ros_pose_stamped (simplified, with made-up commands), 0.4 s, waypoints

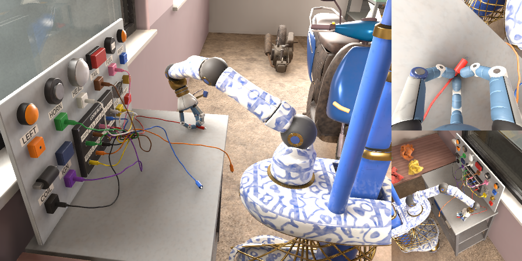R 420 -283 6, -44 29 -85, 14 96 26, 11, tips 0 -12 133, 14 8 132, -10 6 133. Base. Camera 264 973 742, 11 -85 -51, -99 -13 1
pose: {position: {x: 0.4203, y: -0.2835, z: 0.0061}, orientation: {x: -0.036, y: -0.960, z: -0.144, w: 0.236}}
gripper: {position: 0.0107}
thumb: {thumb_x: 0.0000, thumb_y: -0.0121, thumb_z: 0.1329}
index: {index_x: 0.0143, index_y: 0.0076, index_z: 0.1316}
middle: {middle_x: -0.0101, middle_y: 0.0059, middle_z: 0.1325}
base: {forward: 0.0000, left: 0.0000, turn_left: 0.000}

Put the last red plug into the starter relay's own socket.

pose: {position: {x: 0.4207, y: -0.2836, z: -0.0009}, orientation: {x: -0.036, y: -0.961, z: -0.144, w: 0.235}}
gripper: {position: 0.0087}
thumb: {thumb_x: 0.0000, thumb_y: -0.0131, thumb_z: 0.1329}
index: {index_x: 0.0161, index_y: 0.0093, index_z: 0.1325}
middle: {middle_x: -0.0054, middle_y: 0.0026, middle_z: 0.1326}
base: {forward: 0.0001, left: 0.0000, turn_left: 0.000}
